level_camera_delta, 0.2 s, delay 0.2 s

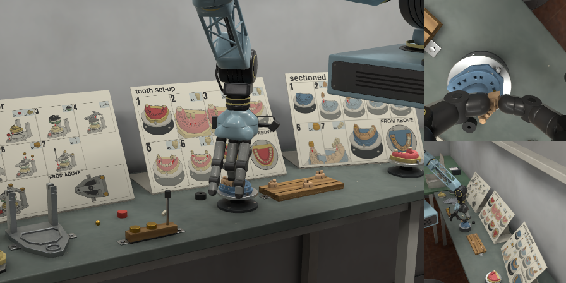R 67 516 1669, 1 100 1, -31 2 -95, 8, tips 0 -18 158, 30 94 176, 0 14 160, -30 108 170. Camera 600, 0 25 97, 100 -1 0

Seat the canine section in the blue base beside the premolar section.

R501502501500500500492t500505498i500500500m500494496r500500500
